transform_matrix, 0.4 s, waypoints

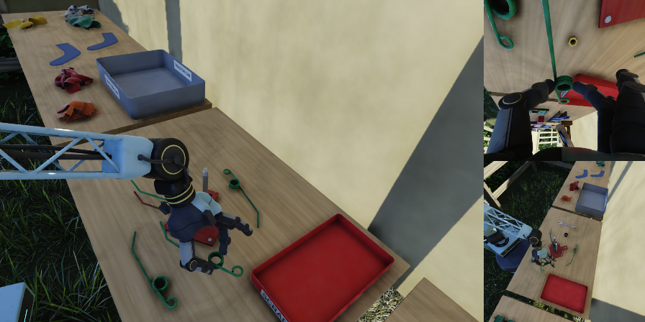R 646 62 109, 33 -31 -89, 79 61 8, 31, tips 0 -29 175, 30 101 174, 0 25 177, -30 97 176. Base. Camera 534 -294 716, 30 71 -64, 94 -33 9
matrix: -0.515 0.791 0.331 0.646 0.733 0.607 -0.308 0.062 -0.444 0.084 -0.892 0.109; gripper: 0.031; thumb: 0.000 -0.029 0.175; index: 0.030 0.101 0.174; middle: 0.000 0.025 0.177; ring: -0.030 0.097 0.176
base: 0.000 0.000 0.000

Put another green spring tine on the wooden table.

matrix: -0.517 0.791 0.329 0.649 0.734 0.607 -0.306 0.045 -0.442 0.083 -0.893 0.031; gripper: 0.017; thumb: 0.000 -0.007 0.167; middle: 0.000 -0.008 0.162
base: 0.000 0.000 -0.001
